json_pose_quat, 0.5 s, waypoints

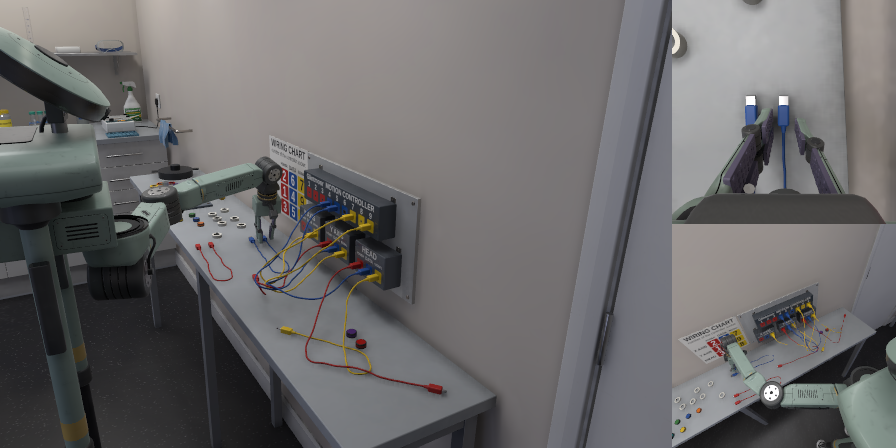R 695 522 26, 1 26 -97, 100 -1 0, 28. Base. Camera 212 -1123 678, 39 86 -34, 91 -41 1
{"arm": {"position": [0.695, 0.522, 0.026], "rotation": [0.090, -0.706, -0.696, -0.093], "gripper": 0.028}, "base": [0.000, 0.000, 0.000]}

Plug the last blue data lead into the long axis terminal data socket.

{"arm": {"position": [0.695, 0.522, 0.022], "gripper": 0.000}}
